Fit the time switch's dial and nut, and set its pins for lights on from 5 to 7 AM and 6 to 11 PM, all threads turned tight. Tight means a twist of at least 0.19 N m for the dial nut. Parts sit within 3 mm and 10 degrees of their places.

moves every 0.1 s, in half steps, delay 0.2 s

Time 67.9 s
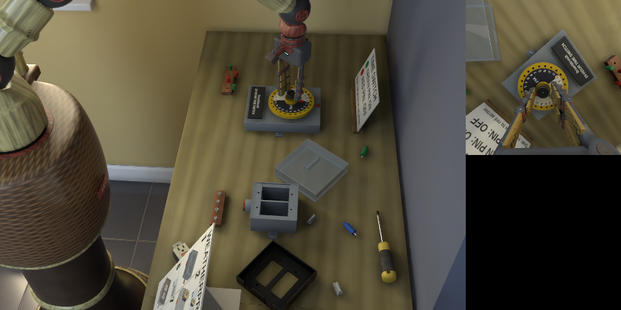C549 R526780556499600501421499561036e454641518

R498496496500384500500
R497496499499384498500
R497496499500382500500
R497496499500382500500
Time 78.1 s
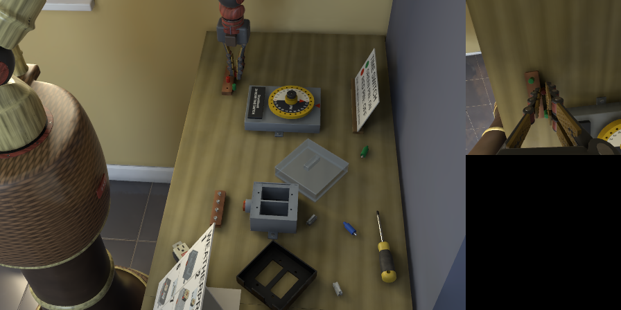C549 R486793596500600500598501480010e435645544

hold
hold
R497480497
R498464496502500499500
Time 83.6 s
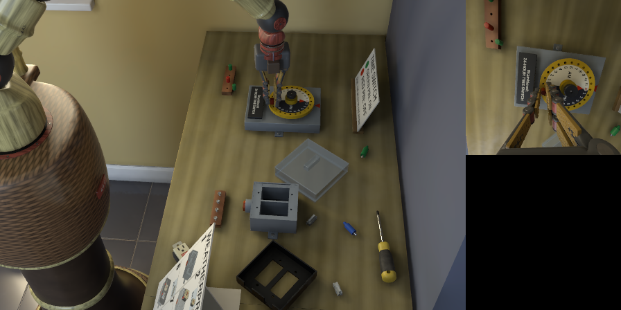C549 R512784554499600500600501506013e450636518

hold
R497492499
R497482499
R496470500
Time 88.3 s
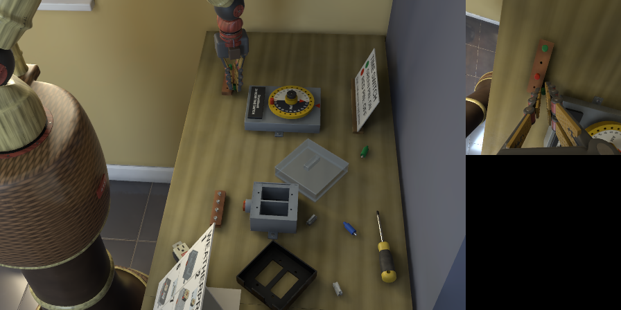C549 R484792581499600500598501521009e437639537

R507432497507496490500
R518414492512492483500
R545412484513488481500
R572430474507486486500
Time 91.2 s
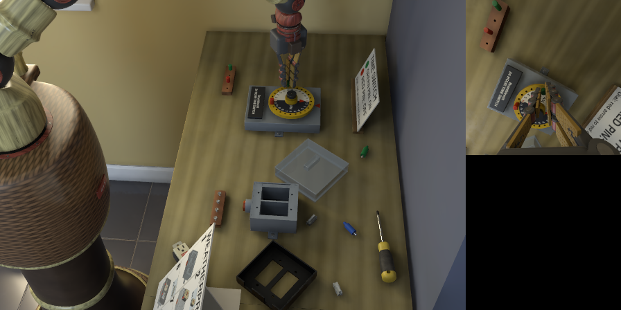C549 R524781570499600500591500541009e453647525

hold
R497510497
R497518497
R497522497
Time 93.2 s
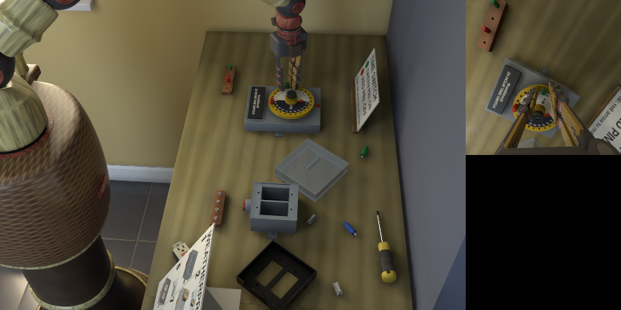C549 R524784570499600500591501541026e453648525

R470456511511494482500
R445460523513490476500
R421474534513488476500
R405488543511486482500
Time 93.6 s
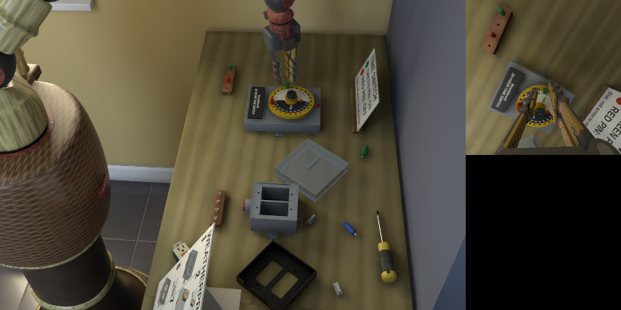C549 R521777572508600506590491543026e449639524

R402494545507486490500
R402498545502486499500
R403500542498486505500
R404508540491486513500
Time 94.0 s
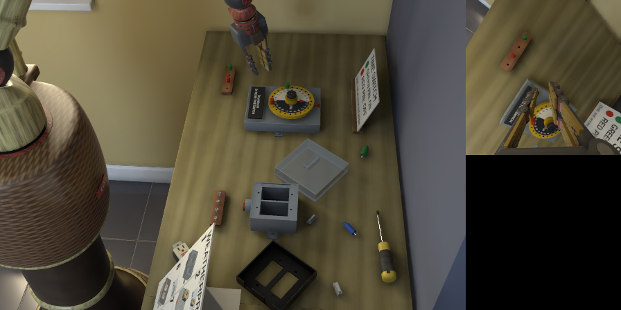C549 R502775580518597513583478551026e437627527

R411518536485488520500
R431534527482490524500
R456546515483492521500
R480542505489494514500
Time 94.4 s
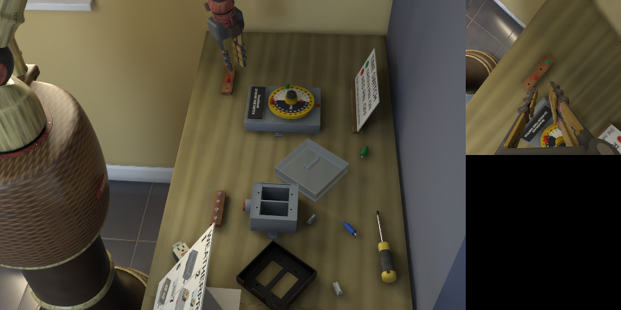C549 R484778588508599507580489559026e430626534

R493532499
R498512496501500502500
hold
hold
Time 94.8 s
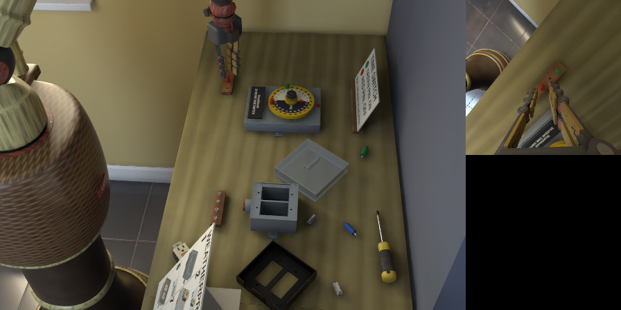C549 R480786590500600500578500562026e432635540

hold
R498498501
hold
hold
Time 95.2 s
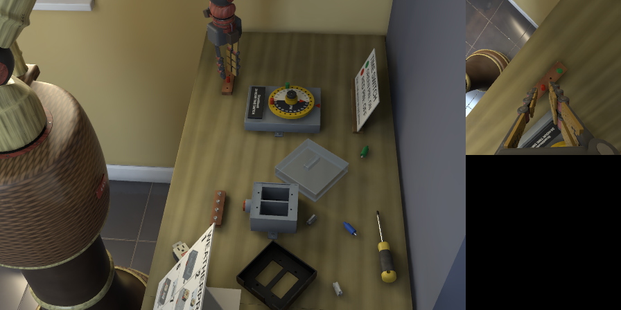C549 R480786589499600501578500562026e432635540

hold
R497510497
R495522498
R495528498
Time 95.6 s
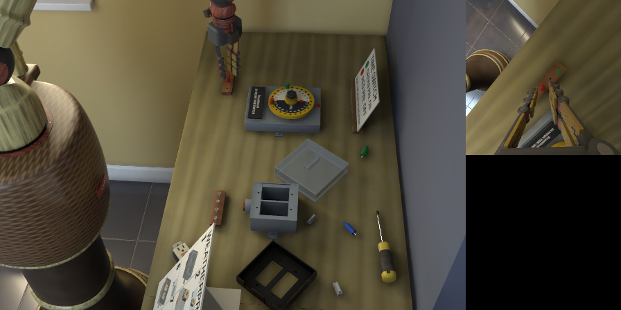C549 R480786590500600501578500562026e432635540

R498518501
R499510498
hold
hold
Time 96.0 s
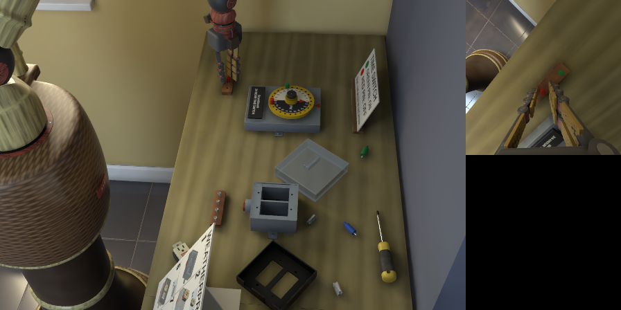C549 R480792590499600500578500562026e433639541

R497494497500500500474
hold
R497496499
hold
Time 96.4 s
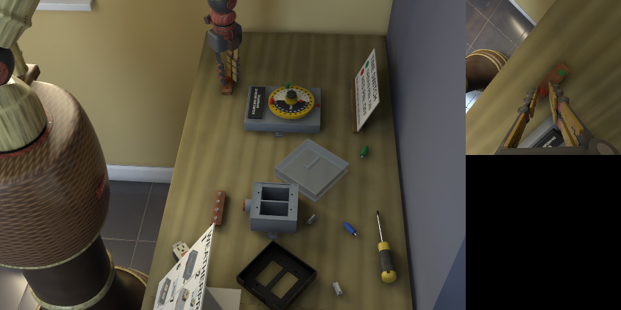C549 R480792589499600500578500562026e433640541

hold
hold
hold
hold
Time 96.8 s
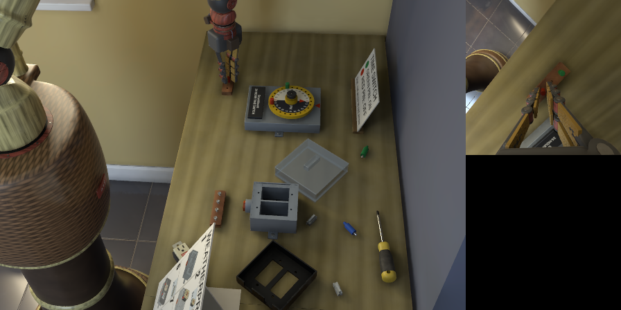C549 R480792590499600500578500562011e433640541

hold
hold
hold
hold
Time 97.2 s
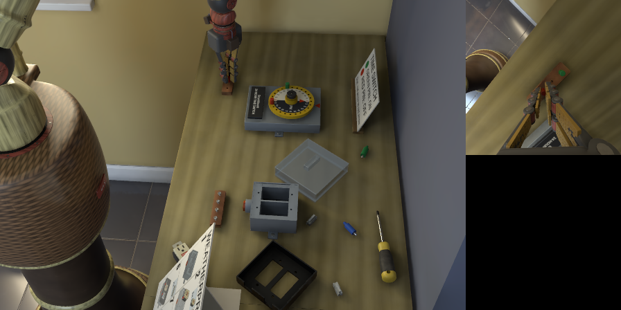C549 R480792590499600500578500562009e433640541

R499482498
R499466498501500497500
R501446497507498490500
R509432496512496483500
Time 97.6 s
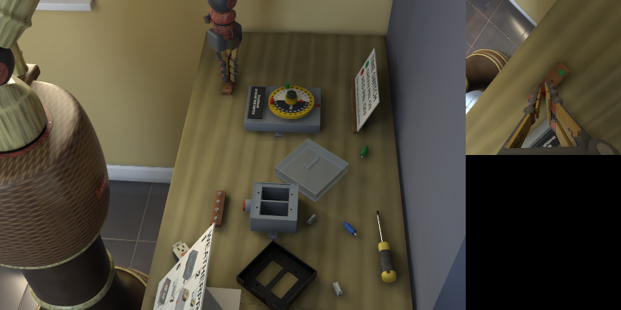C549 R480791590499600500578501562009e433639541

R523424487517494479500
R545426477518492476500
R571444468512490479500
R591466463508490483500
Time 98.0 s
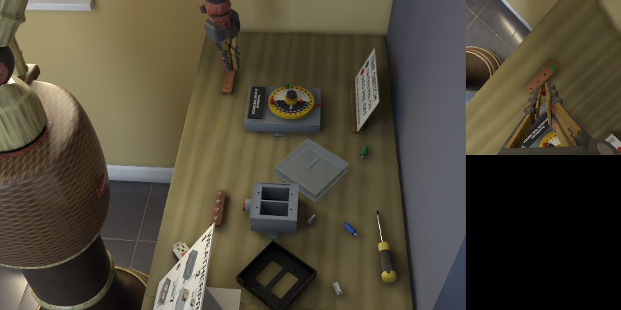C549 R483778588511599510576485564009e429627536

R603486460501490488500
R604494457497490493500
R600496454491490500500
R596494454489492505500
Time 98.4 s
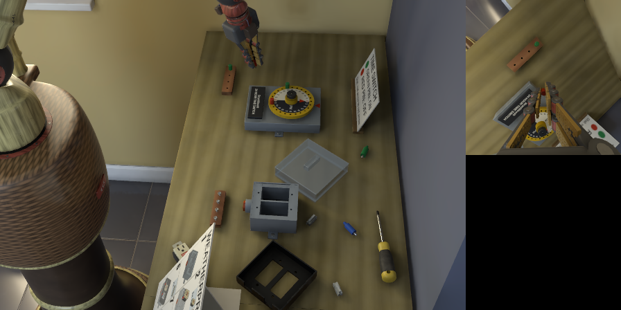C549 R503772581520597516569475568009e433624528

R594496455484492514500
R586502458483492521500
R568512467482492524500
R546520477486494522500
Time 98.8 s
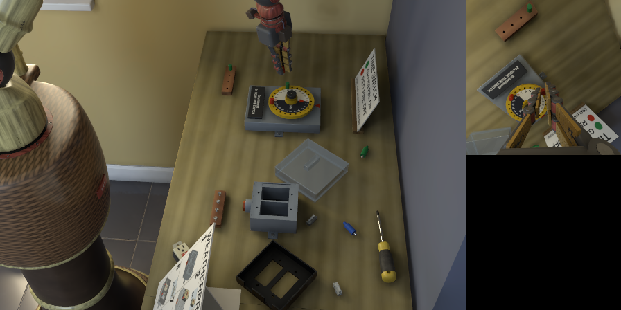C549 R523772573512599508565486574009e445632524

R520524486
R502524495497500503500
R493512499
hold
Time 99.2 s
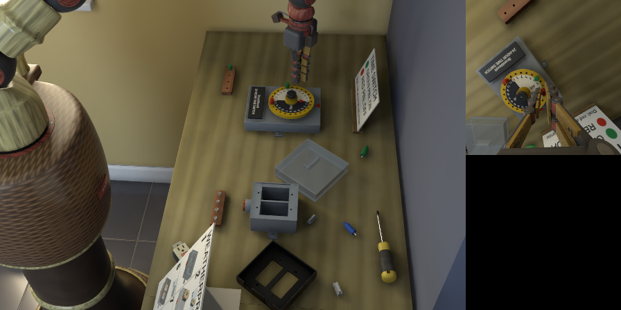C549 R532778569499600500564501577009e455648524

R497496499
hold
hold
hold
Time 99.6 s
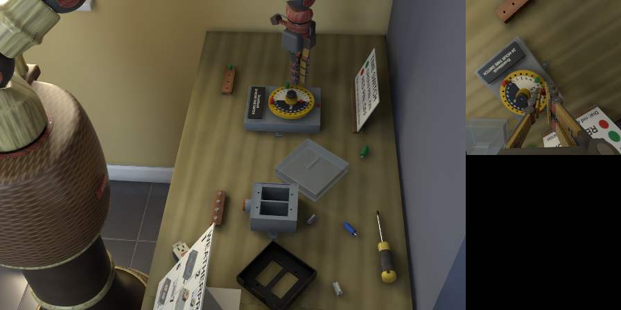C549 R531779569499600500564501577009e455650524

hold
hold
hold
R497498499
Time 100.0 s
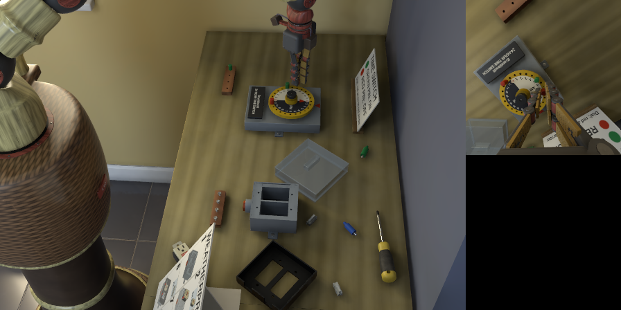C549 R531779569499600500564500577009e455650524

R497500499
R497504499
R497506499
R495510498
R497512497
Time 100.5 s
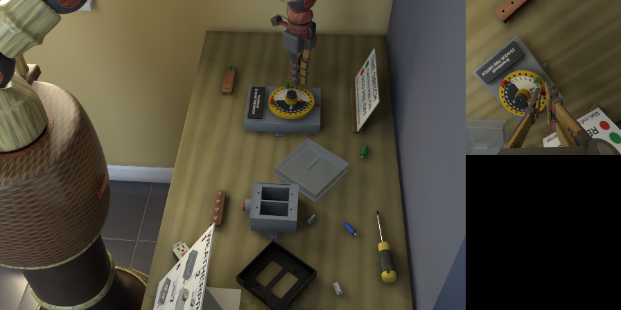C549 R531780570499600500564501577009e455651524

R497508497
hold
hold
R497508497
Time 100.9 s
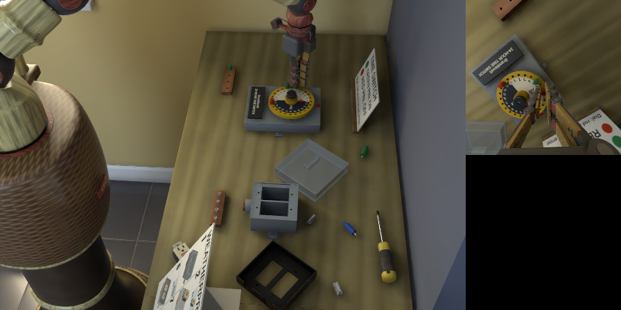C549 R531782570499600500564500577009e456653525

R497514497
R497518497
R497514499
hold
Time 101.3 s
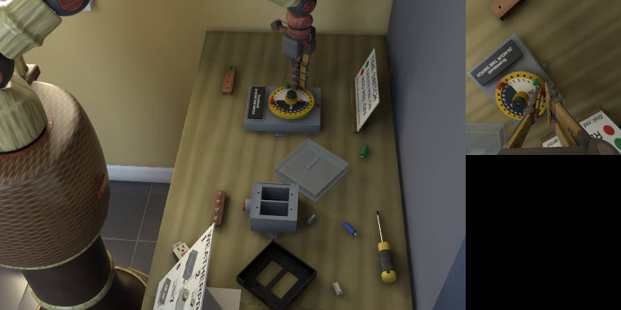C549 R531783570499600500564501577009e456654525

hold
R497508499
R497502497502498499517
hold
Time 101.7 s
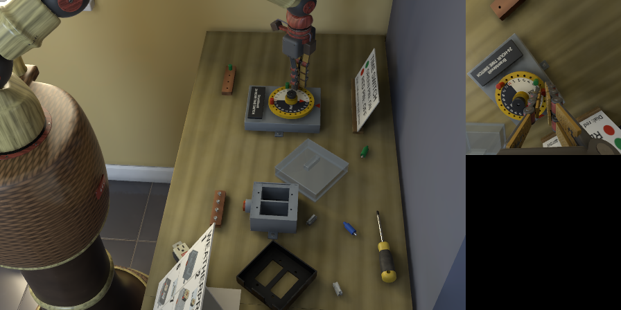C549 R531783570499600500564501577009e456655525

hold
hold
hold
hold
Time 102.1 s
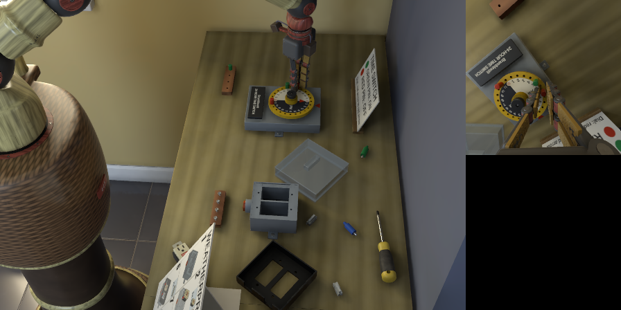C549 R532784570499600501563500577018e456654525

R494492496
R497482497
R496470500501500497500
R486458508506500489500
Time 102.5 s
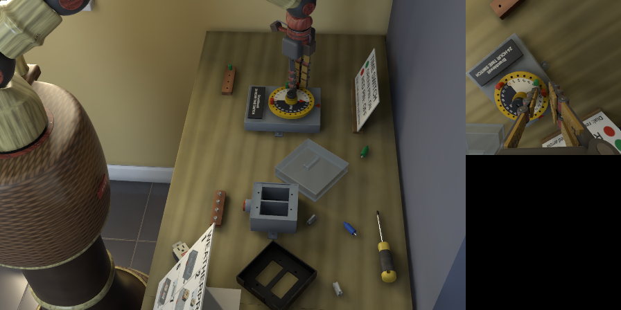C549 R531784569499600501563500578026e456653524

R472454520512498479500
R449460537516494473500
R428474548518494472500
R416488561514492478500
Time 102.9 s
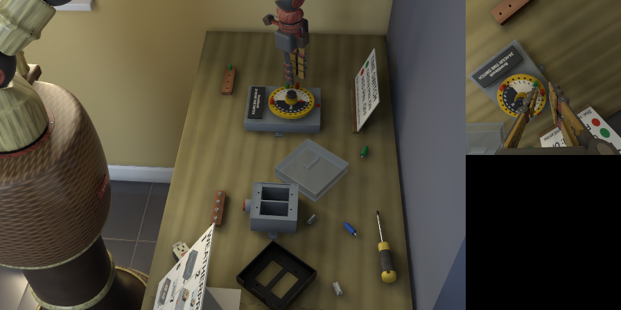C549 R528777572509599506562489578026e452643524

R413492564511492486500
R412496567508492494500
R410498563504492500500
R407498562498492505500
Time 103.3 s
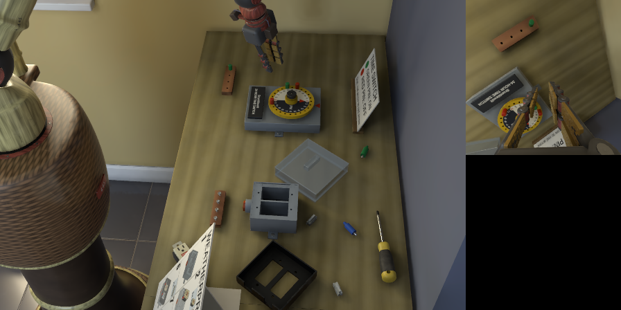C549 R511775584523596517555473579026e439631528

R407498562494492511500
R411506560489492518500
R419516553482492524500
R438532537477494526500
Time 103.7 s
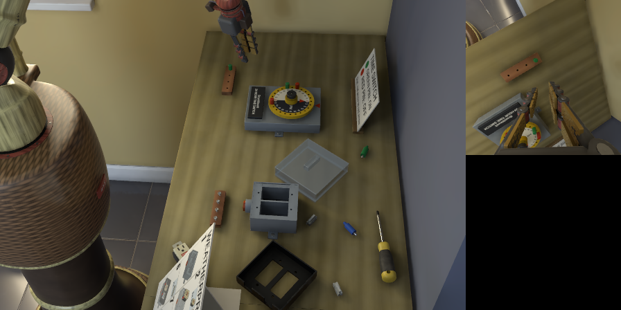C549 R493775597517597516552477582026e431628535

R460544523479496525500
R482544508488498517500
R494534501496498506500
R498512496
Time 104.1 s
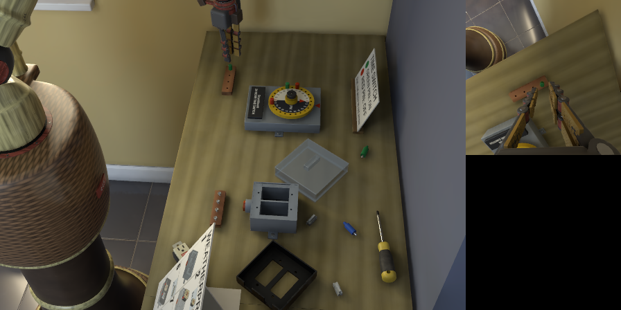C549 R482783605500600501551499586026e430637545

hold
hold
hold
hold
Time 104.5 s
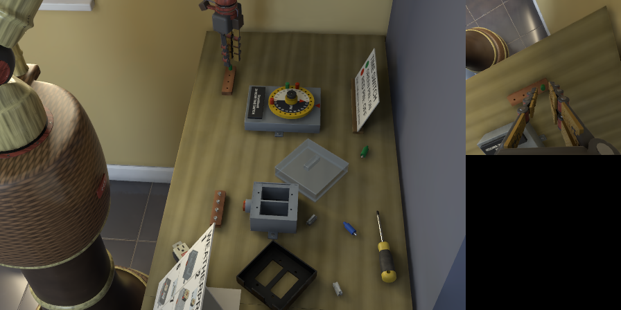C549 R481786604500600501550500587026e431642547

R497498499
hold
hold
hold
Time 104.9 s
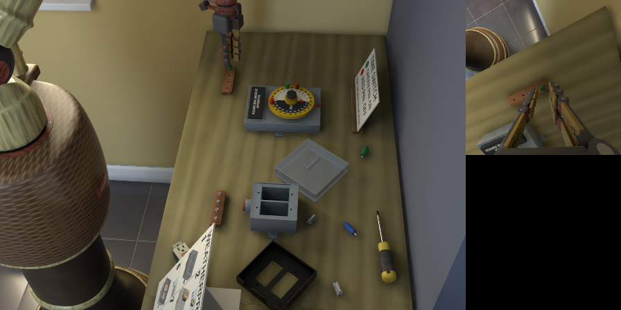C549 R481786605499600501550500587026e431642547

R497510497
R496522495
R496528495
R497518499
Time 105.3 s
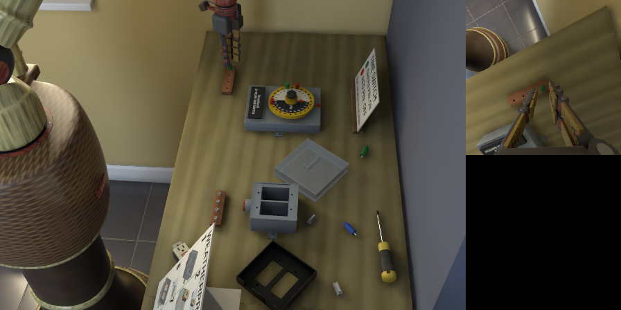C549 R481788604499600501550500587026e431643547

R497508499
hold
hold
R497496497500500500474
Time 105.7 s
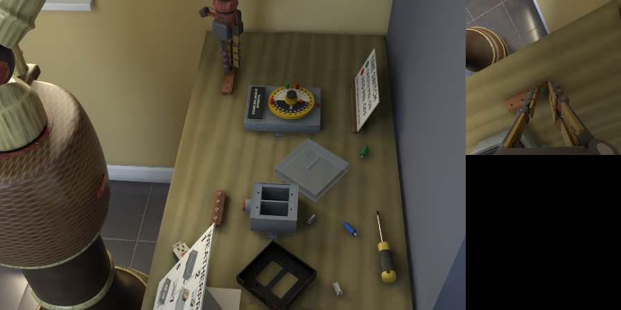C549 R481792604499600500550500587026e432646548

hold
hold
hold
hold
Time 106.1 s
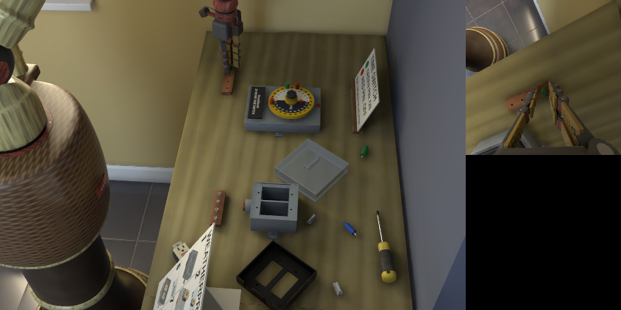C549 R481792604499600500550500587025e432646548

hold
hold
hold
hold
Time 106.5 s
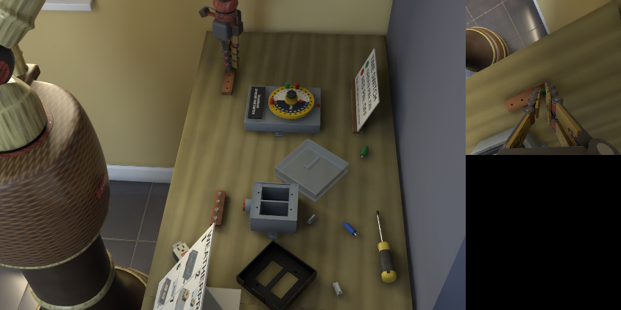C549 R481792604499600500550500587010e432646548

hold
hold
hold
R499482498
R498466496502500499500
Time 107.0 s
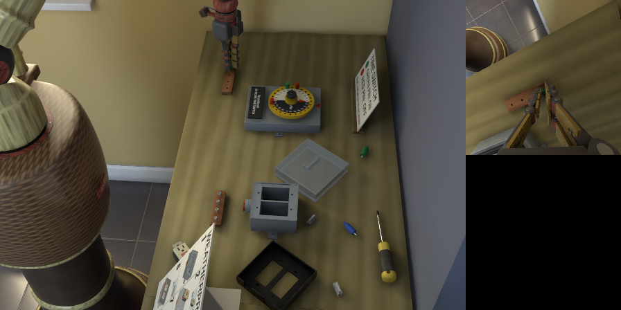C549 R481792604499600500550500587009e432646548

R500446496507500492500
R502436490515498484500
R511428480519498478500
R523430463521498475500
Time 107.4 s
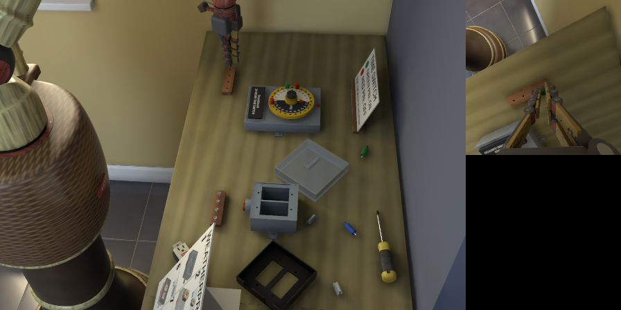C549 R482785604503600504550495586009e431641546

R540444442519496474500
R554464420514496474500
R560482411508496479500
R562492406503498483500
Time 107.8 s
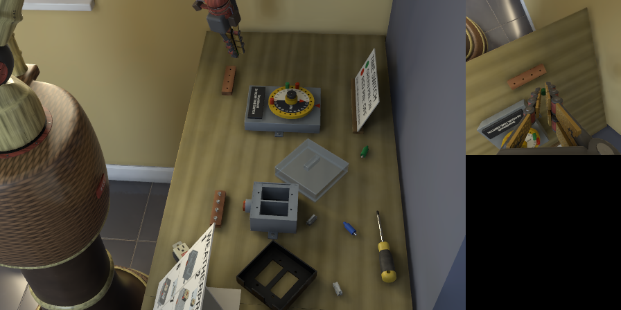C549 R488773596520596518545474586009e427625536

R562496406498498490500
R562496404495496494500
R562494404490496498500
R562496404488498503500
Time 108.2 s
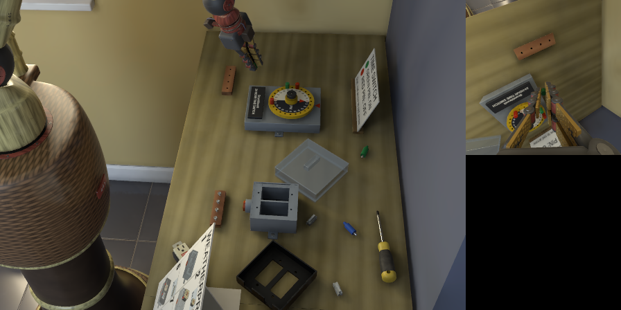C549 R501772577529593521540468586009e431621525

R562496404485498511500
R560498405482496519500
R554498412480496524500
R545502420480498529500
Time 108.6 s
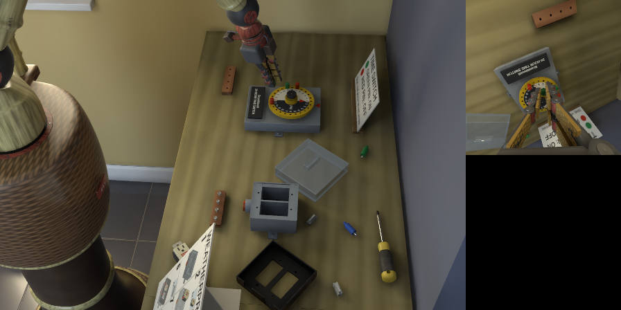C549 R514772558524596514539477589009e439622516

R535510438483498530500
R523518454487498526500
R511526475492498517500
R502526490
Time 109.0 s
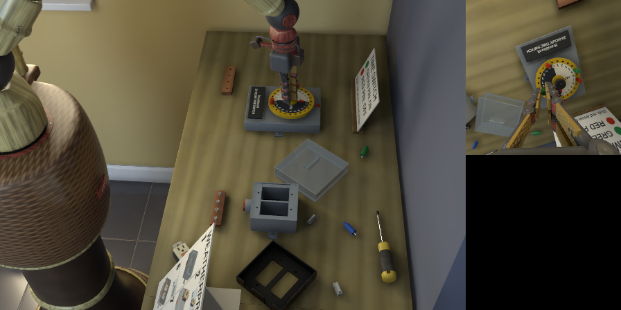C549 R524774544504600503540496592009e450629510

R495516498
hold
hold
hold
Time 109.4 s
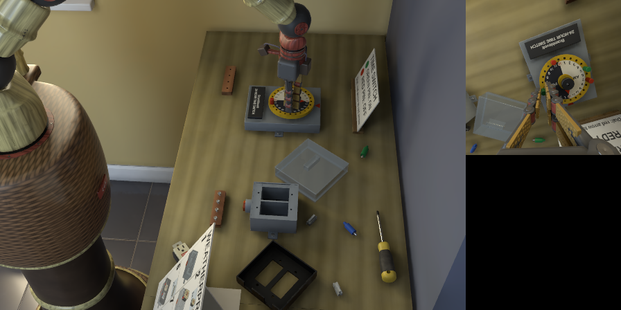C549 R525779542499600500539500592009e454636510

hold
hold
hold
hold
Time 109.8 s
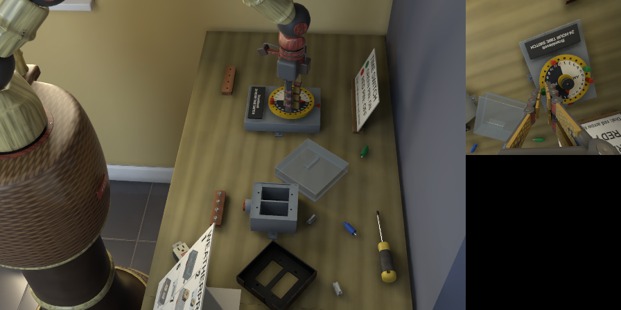C549 R525779542499600500539500592009e454636510

R497498499
R500502500
R500506500
R499508498
R497512497
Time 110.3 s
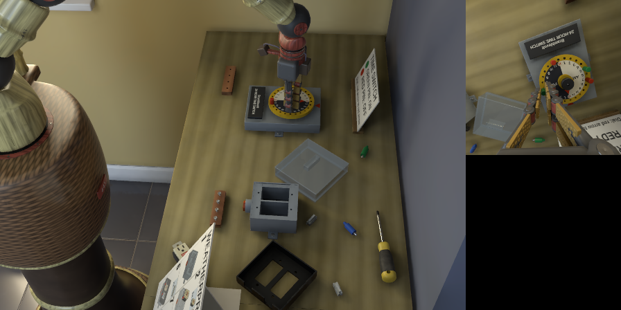C549 R525779542499600500539500592009e455637510

R499514498
R499510498
hold
hold
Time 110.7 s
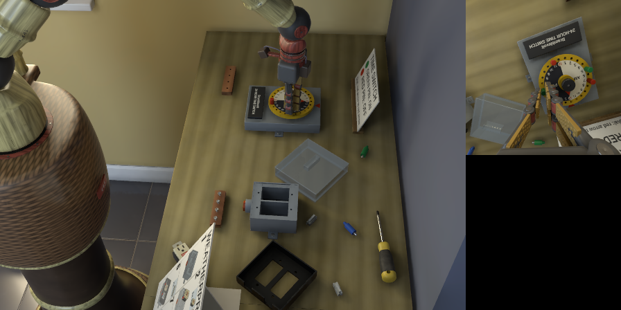C549 R525782542499600500539500592009e455639511

R499510498
R499518498501500497500
R499520498
R499516498
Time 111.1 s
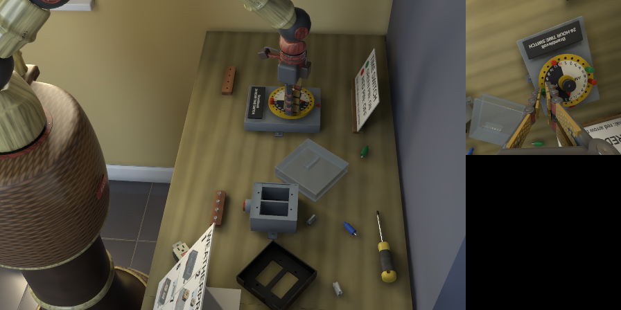C549 R525783542499600500539500592009e456639511

R499518498
hold
hold
R499510498
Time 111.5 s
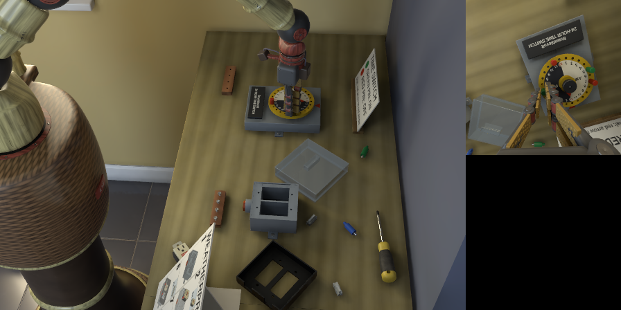C549 R525783542499600500539500592009e456640511

R499504498500500500517
R499502498
hold
hold
hold
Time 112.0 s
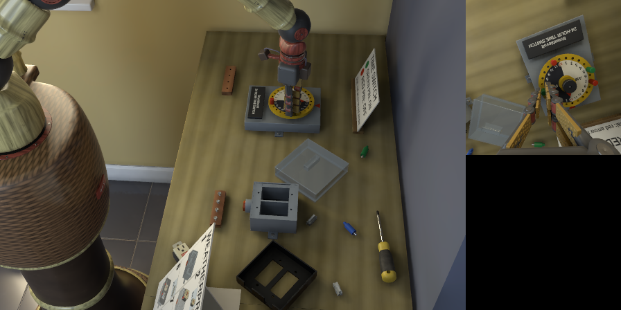C549 R525783542499600500539501592009e456640511

hold
hold
hold
R497492497
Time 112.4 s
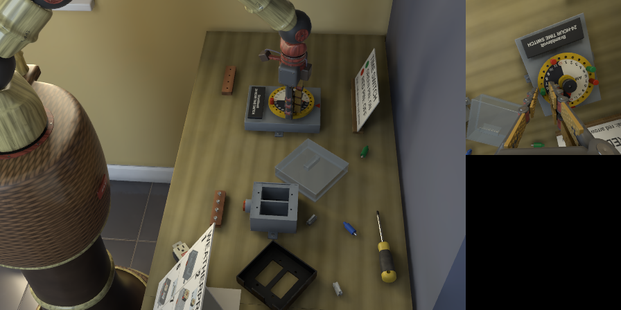C549 R525784542499600500539500592026e456640511

R497484499
R497472499501500497500
R495450498503500492500
R489430494507500486500
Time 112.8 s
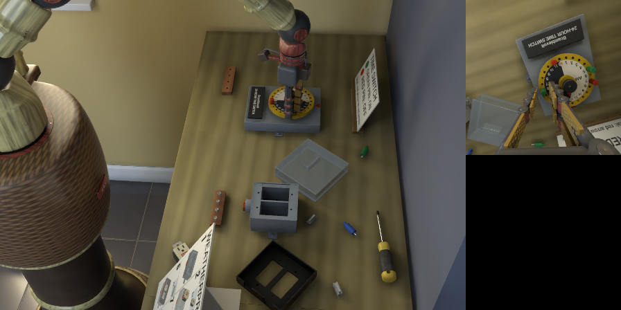C549 R525783542499600500539500592026e455639511

R475416489510500478500
R459414483511500471500
R444422477512500468500
R436432474513500470500
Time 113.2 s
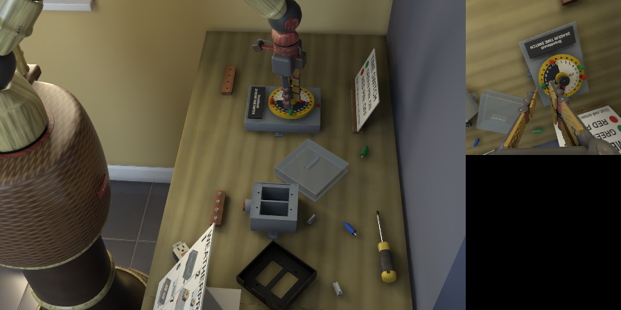C549 R523771541509600504539493592026e448626508

R435446473512500473500
R443456476511500475500
R456470481507500481500
R470480487504500489500
